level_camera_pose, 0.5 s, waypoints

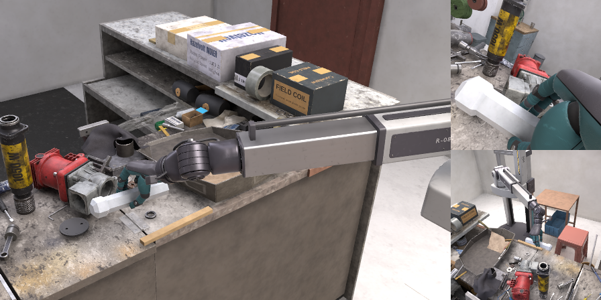R -208 731 1026, -39 92 0, -65 -27 71, 33, tips 16 25 121, 23 74 123, 6 73 123, -8 29 65, -17 31 57. Camera 850, 2 50 87, 100 -4 0
R448683506461592500435473571033t500500500i500500500m500500500r500500500l500500500

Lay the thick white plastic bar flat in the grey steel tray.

R466675544461592504442472576019t502523492i500489498m499485495r500500499l500500501
